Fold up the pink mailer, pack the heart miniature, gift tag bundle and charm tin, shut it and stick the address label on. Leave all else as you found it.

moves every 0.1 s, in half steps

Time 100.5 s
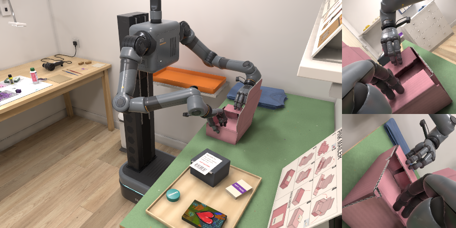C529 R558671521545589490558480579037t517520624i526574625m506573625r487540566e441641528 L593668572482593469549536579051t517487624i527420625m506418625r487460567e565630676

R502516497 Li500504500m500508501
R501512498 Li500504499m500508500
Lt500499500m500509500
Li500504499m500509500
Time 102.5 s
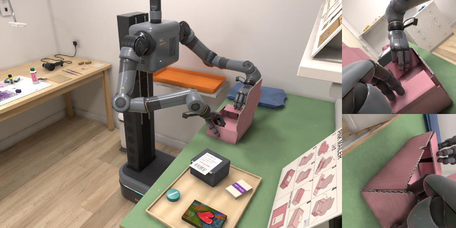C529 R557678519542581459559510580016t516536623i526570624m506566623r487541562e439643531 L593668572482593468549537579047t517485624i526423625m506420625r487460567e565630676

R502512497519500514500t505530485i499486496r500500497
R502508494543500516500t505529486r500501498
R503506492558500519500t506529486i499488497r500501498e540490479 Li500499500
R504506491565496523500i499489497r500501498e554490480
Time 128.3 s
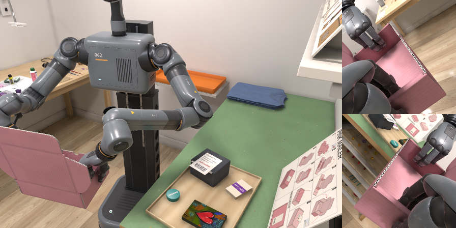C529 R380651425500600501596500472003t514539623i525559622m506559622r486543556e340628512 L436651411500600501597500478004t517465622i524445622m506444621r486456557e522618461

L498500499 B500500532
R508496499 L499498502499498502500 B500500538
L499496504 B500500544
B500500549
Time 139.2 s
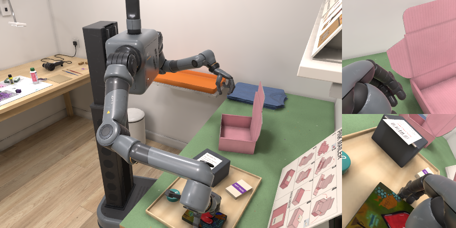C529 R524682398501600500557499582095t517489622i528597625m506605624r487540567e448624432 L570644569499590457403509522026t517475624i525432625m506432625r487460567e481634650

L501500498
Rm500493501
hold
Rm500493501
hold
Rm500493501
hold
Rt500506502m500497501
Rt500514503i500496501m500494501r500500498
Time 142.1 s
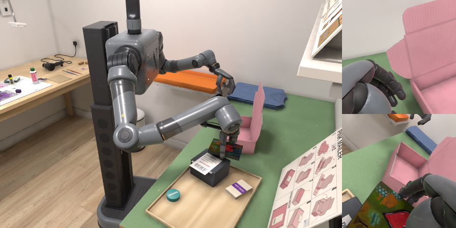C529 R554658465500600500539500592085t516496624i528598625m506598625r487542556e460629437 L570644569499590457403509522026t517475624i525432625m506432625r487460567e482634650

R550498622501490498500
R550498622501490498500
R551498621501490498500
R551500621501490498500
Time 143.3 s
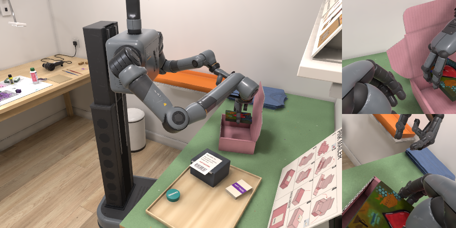C529 R581658527500600500521500598085t517496624i528598625m506598625r486543556e501627465 L570644569499590457403509522026t517475624i525432625m506432625r487460567e482634650

hold
hold
hold
R503534500t500517502i499487501
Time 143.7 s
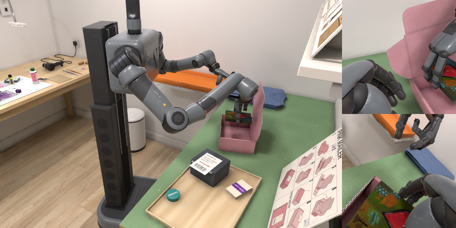C529 R581658527501600500521500598085t518496624i528598625m506598625r486543556e501628465 L570644569499590457403509522026t517475624i525432625m506432625r487460567e482634650

R504568498
R504588498 L499500502
R503590500
R500576500 L500500500
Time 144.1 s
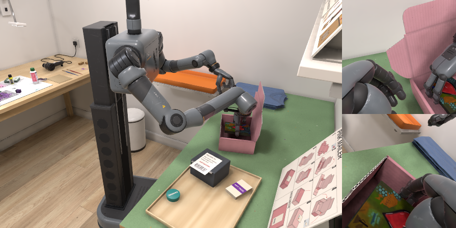C529 R581677527500600500521500598085t517496624i528597625m506598625r486543556e499631468 L570644569499590457403509522026t517475624i525432625m506432625r487460567e481634650

R498556499
R500528500
R500508500
hold
hold
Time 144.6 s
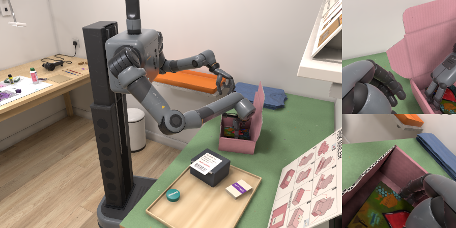C529 R581682527501600500521499598085t517495624i528597625m506598624r486543556e498632469 L570644569499590457403509522026t517475624i525432625m506432625r487460567e481634650

R498504499t500509501i500494501m500497500
Rt500499500i500499500m500499500
R500506500i500501500m500501500
R500504500t500499500i500502500m500502500
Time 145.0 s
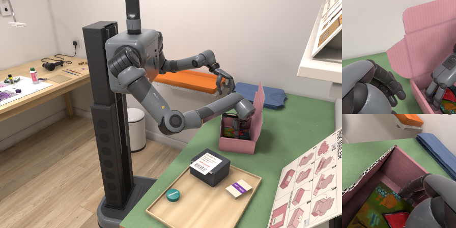C529 R581682526501600501521499598089t516492623i528598624m506598624r486543556e497632469 L570644569499590457403509522026t517475624i525432625m506432625r487460567e481634650

Rt501500500i500503500m500503500
R500498500t500499500m500504501
R500470500t500495499i500503500m500509501r500499504
R500436500t500495499i500503500m500508501r500499505
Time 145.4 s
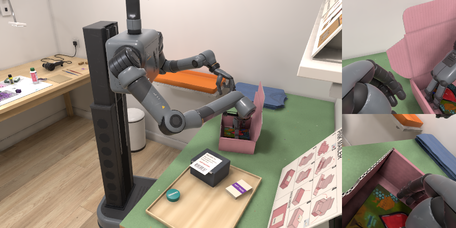C529 R581678526501600500521500598096t517490623i529602624m506605625r487542558e498632468 L570644569499590457403509522026t517475624i525432625m506432625r487460567e481634650

R498408499t500497499i500504499m500504500r500499505
R496400492m500500499r500499505e511486485
R489420457498510499500r500499505
R483446421497518498500m500499500r500499504
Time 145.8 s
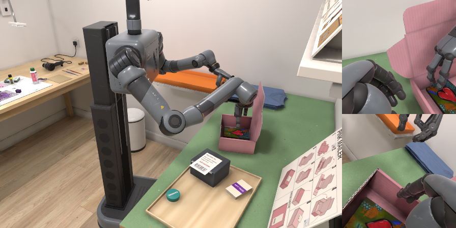C529 R580660520502600499526500597096t517488622i529602625m506606624r487541565e498630464 L570644569499590457403509522026t517475624i525432625m506432625r487460567e481634650

R475474391497524498500
R472492378498526496500i500503499
R472500376498528496500
R472502378496528495500
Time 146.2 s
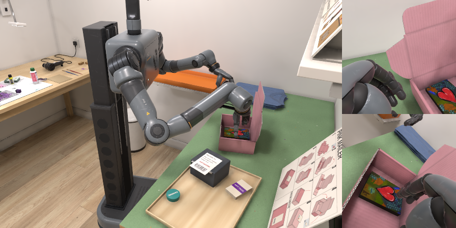C529 R574658494505600497544501590096t517488622i529604624m506606625r487541566e484632450 L570644569499590457403509522026t517475624i525432625m506432625r487460567e482634650

R472502378496528495500
R472502378496528495500
R473502377495528496500e433498469
R473500377495526496500e438496477
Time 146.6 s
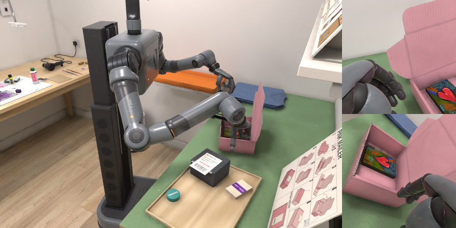C529 R567658468508599492562501578096t517488622i529604624m506606625r487541566e468632442 L570644569499590457403509522026t517475624i525432625m506432625r487460567e482634650

R472500378496526495500
R470502377496528495500 L500500500
R472502376495528496500
R474500380495528496500
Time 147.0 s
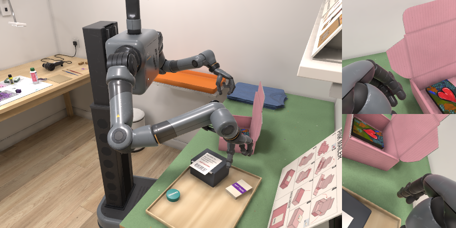C529 R560658441510599488577500564096t517488622i529604624m506606625r487541566e455630437 L570644569499590457403509522026t517475624i525432625m506432625r487460567e481634650

R477500395498524496500
R481500420498518496500
R490500456497510498500
R498500486
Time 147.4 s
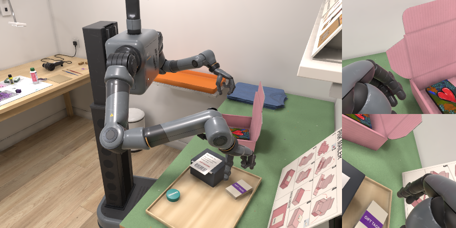C529 R557658426511598486584499555096t517488622i529604624m506606625r487541566e449628436 L570644569499590457403509522026t517475624i525432625m506432625r487460567e481634650

hold
hold
hold
hold
R510528510511500508500t500499500i500502499m500501500
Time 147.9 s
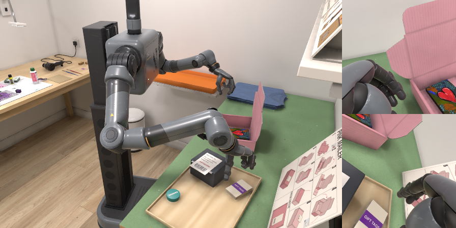C529 R557658426510598485583499555096t517488622i529604624m506606625r487541566e449628436 L570644569499590457403509522026t517475624i525432625m506432625r487460567e481634650

R522560518523502516500
R524580515521502515500
R517586510515500511500
R505578506
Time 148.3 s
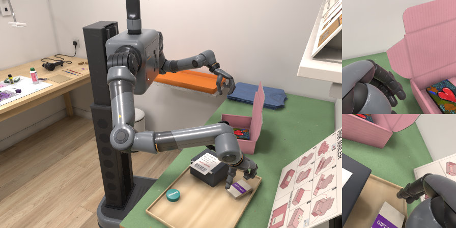C529 R561674430500600499584500554096t516487622i529602625m506607625r487541566e458631438 L570644569499590457403509522026t517475624i525432625m506432625r487460567e481634650

R500560503
R497534500
hold
hold
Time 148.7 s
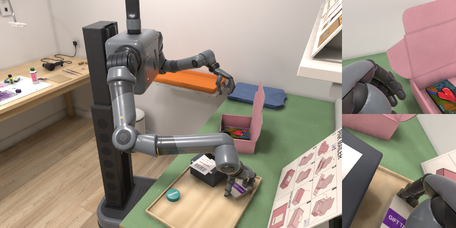C529 R561682430500600500584500554096t516487622i529602625m506607624r487541566e458632440 L570644569499590457403509522026t517475624i525432625m506432625r487460567e481634650

R500504500
Rt500503501i500499500m500497500
R502504501t500505502i500497500m500494500 L500500500
hold
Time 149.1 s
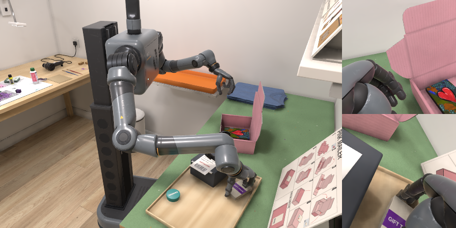C529 R562682430501600500584499554096t516489622i528598626m506605624r487541566e458633440 L570644569499590457403509522026t517475624i525432625m506432625r487460567e481634650

Rt500499499i500501499m500494500
R497504498t501499500i501505499m500493501
Rm500493501
Rm500493501
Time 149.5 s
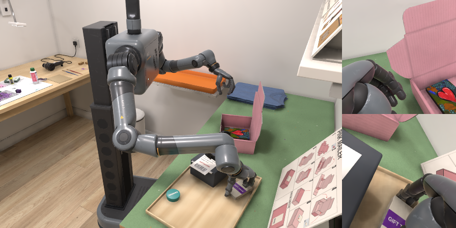C529 R562682430501600500584499555096t517488622i528600625m506601624r487541566e458633440 L570644569499590457403509522026t517475624i525432625m506432625r487460567e481634650

R497504498
L501500498
hold
Rm500494501
hold
Rm500494500
hold
Rm500495500
Rm500494501
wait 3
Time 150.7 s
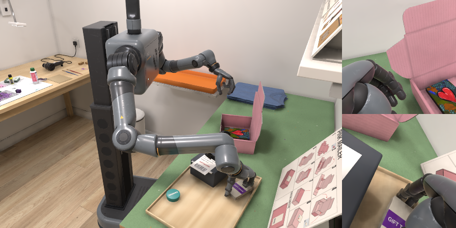C529 R561681430501600500584499555094t517488622i529601625m506595624r487541566e458633440 L570644569499590457403509522026t517475624i525432625m506432625r487460567e481634650

Rm500495500
hold
Rm500499500
Rt500507502i500498500m500497500
Rt500514503i500495501m500493500r500500497
R498502499t500519504i500493502m500490500
R498496499m500489500r500500497
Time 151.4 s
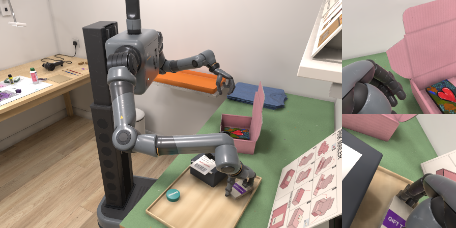C529 R561681430501600500584499555088t517491623i528597626m506595624r487541564e458633440 L570644569499590457403509522026t517475624i525432625m506432625r487460567e481634650

R498482499t500519503i500492500m500486499r500500497 L500500500
R500452500
R500422503r500500497
R501404508r500500497
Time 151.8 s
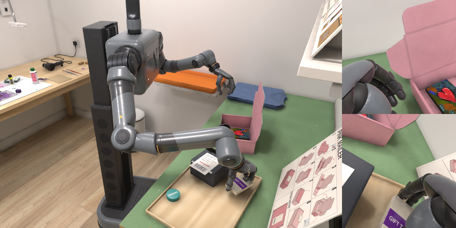C529 R561672430500600500584500554086t517492623i528595626m506594624r487541561e458630438 L570644569499590457403509522026t517475624i525432625m506432625r487460567e481634650

R505402524
R512434565m500486500r500501497e513502502
R520472608
R525494629
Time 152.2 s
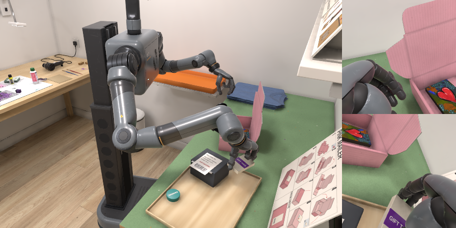C529 R564658444500600500584500554086t517492623i528595625m506594624r487541557e460630438 L570644569499590457403509522026t517475624i525432625m506432625r487460567e481634650

R525498632t500518503r500501499
R525500632
R525498629
R525498629
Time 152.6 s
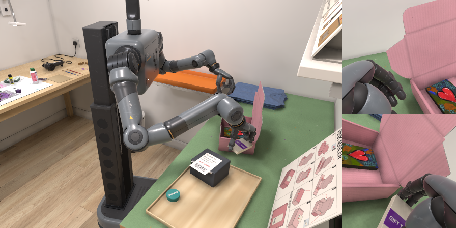C529 R570658472500600500584500554086t517492623i528595625m506594624r486542556e467635445 L570644569499590457403509522026t517475624i525432625m506432625r487460567e481634650

R524500631
R524500631e552518555
R524500631 L500500500
R524500631
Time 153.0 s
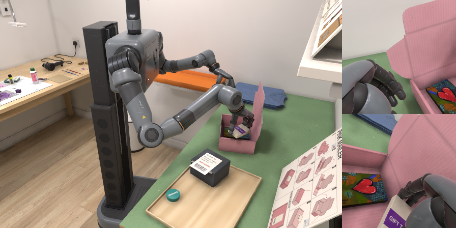C529 R576658501500600500584500554086t517492623i528595625m506594624r486542556e479638455 L570644569499590457403509522026t517475624i525432625m506432625r487460567e482634650

R523498628
R521498611
R515500588
R509500549
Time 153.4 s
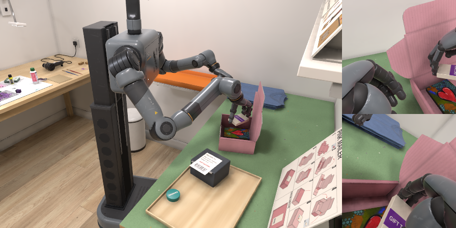C529 R581658525500600500584500554086t517492623i528595625m506594624r486542556e489638467 L570644569499590457403509522026t517475624i525432625m506432625r487460567e482634650

hold
R500498500
R498500499
hold
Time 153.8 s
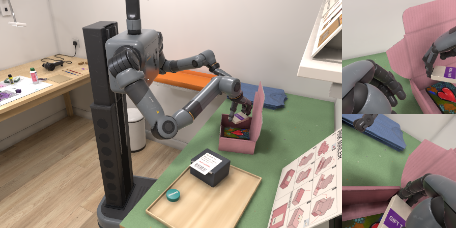C529 R581658527500600500584500554086t517492623i528595625m506594624r486542556e490638469 L570644569499590457403509522026t517475624i525432625m506432625r487460567e481634650

hold
hold
hold
hold
R499528502
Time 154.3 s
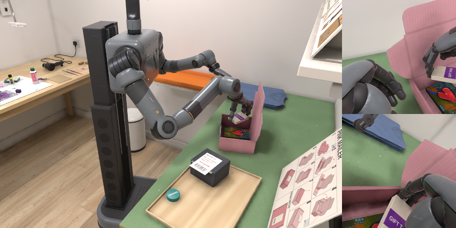C529 R581658527500600500584500554086t517492623i528595625m506594624r486542556e490638468 L570644569499590457403509522026t517475624i525432625m506432625r487460567e481634650

R498558503
R498576503
R499576502
R500564500
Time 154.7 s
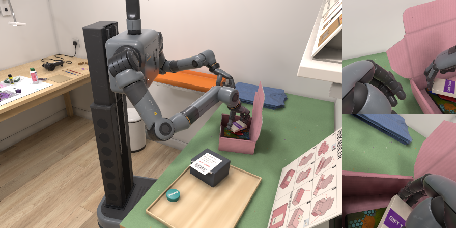C529 R581672527500600500584500554086t517492623i528595625m506594624r486542556e486641470 L570644569499590457403509522026t517475624i525432625m506432625r487460567e481634650

R500544500
R498522499
R498508499
hold
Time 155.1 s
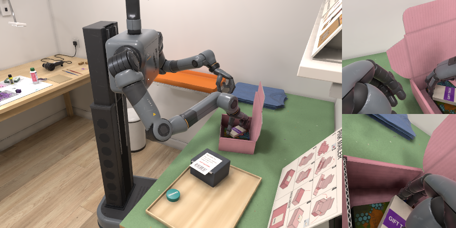C529 R581678527500600500584500554086t517492623i528595625m506594624r486542556e485642470 L570644569499590457403509522026t517475624i525432625m506432625r487460567e481634650

hold
R500504500t500513503i500496501m500489500
Rt500504501i500499500m500496500
Rt500499500i500501500m500501500
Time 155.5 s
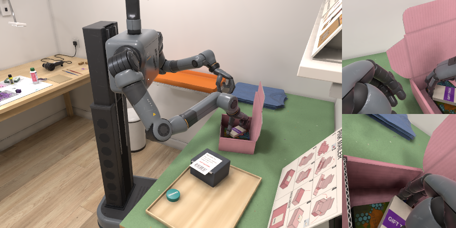C529 R581678527501600500584499554087t517491623i528595626m506594624r486542556e485642470 L570644569499590457403509522026t517475624i525432625m506432625r487460567e481634650

Ri500502500m500502500
Rt500499500i500502500m500502500
R500498500t500499500i500503500m500503500
R500470500t500497499i500505500m500508501r500499502
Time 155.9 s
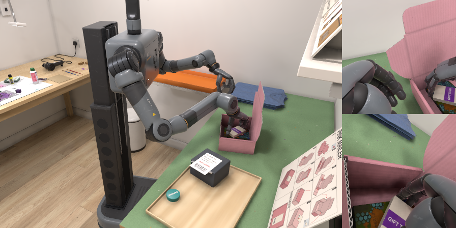C529 R581678527500600500584500554093t517489622i528599625m506597624r486542556e484642470 L570644569499590457403509522026t517475624i525432625m506432625r487460567e481634650

R500436497i501506499m500511500r500499505
R496410492499500502500t500499500i500505499m500508500r500499505
R484406481t500501500m500503500r500499506
R461434452496500502500r500499505
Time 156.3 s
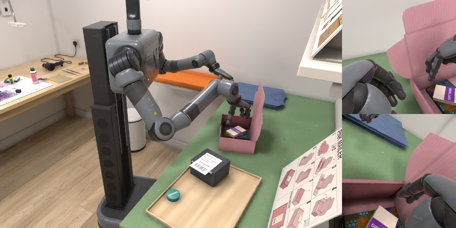C529 R579660524500600500584500554096t517487622i529603625m506606625r487541563e487639467 L570644569499590457403509522026t517475624i525432625m506432625r487460567e481634650

R437470420493500503500r500499504
R426490402492500504500r500500503
R422498399494500505500i500502499
R421502401494498505500
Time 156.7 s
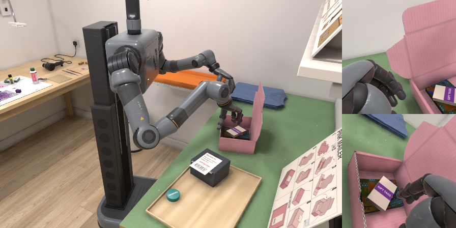C529 R562657504498600495584505554096t517488622i529602625m506606625r487540567e473640455 L570644569499590457403509522026t517475624i525432625m506432625r487460567e481634650

R422502399492498504500
R422502399492500504500e408488456
R422502399491500506500e407484462
R421502401491500506500e406476466
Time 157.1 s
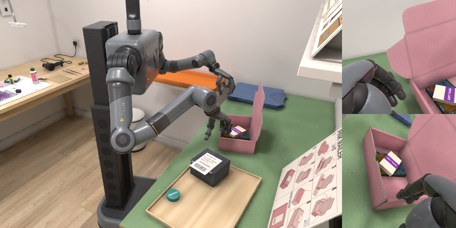C529 R545657482496599489583510554096t517488622i528601625m506606625r487540567e453638445 L570644569499590457403509522026t517475624i525432625m506432625r487460567e481634650

R423502402492500504500e402472471
R422502399492500504500e401468480
R421500398492500504500e403466491
R422500399492500504500e407466499
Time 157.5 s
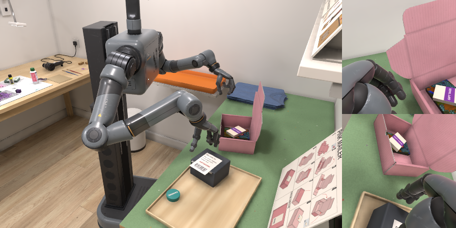C529 R528657461494598483583514554096t517488622i528601625m506606625r487540567e431631441 L570644569499590457403509522026t517475624i525432625m506432625r487460567e481634650

R422502399492500504500e413470508
R422502399491500506500e419472516
R422502399489500505500
R422502399490500503500
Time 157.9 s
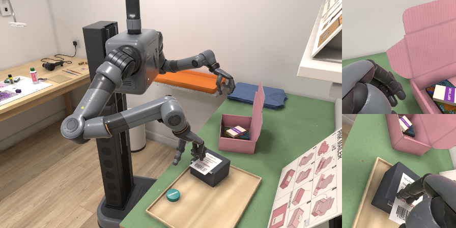C529 R511657440491597477582520553096t517488622i528601625m506606625r487540567e413625445 L570644569499590457403509522026t517475624i525432625m506432625r487460567e481634650

R424502400492500504500
R435502413494500505500
R448502432495500504500
R471502462496500502500
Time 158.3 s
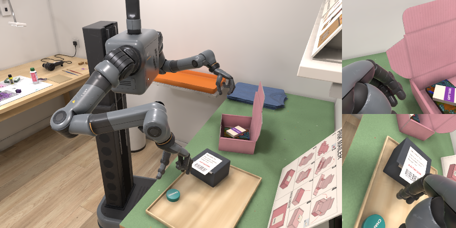C529 R498657423490596474582523553096t517488622i528601625m506606625r487540567e403621449 L570644569499590457403509522026t517475624i525432625m506432625r487460567e481634650

R489500487
hold
R502500501
R500500500t500505502i500500499m500498500
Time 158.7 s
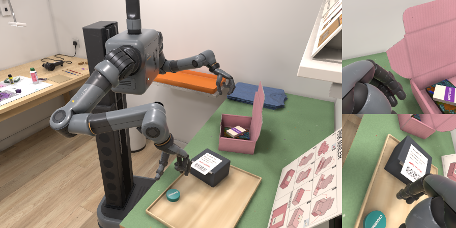C529 R497657423489596473582524552096t517488622i528601625m506606625r487540567e403621449 L570644569499590457403509522026t517475624i525432625m506432625r487460567e481634650

Rt500511502i499494500m500492500
R500502500t500514501i499491499m500488500
Rm500488500
Rt500508499i499493499m500488500
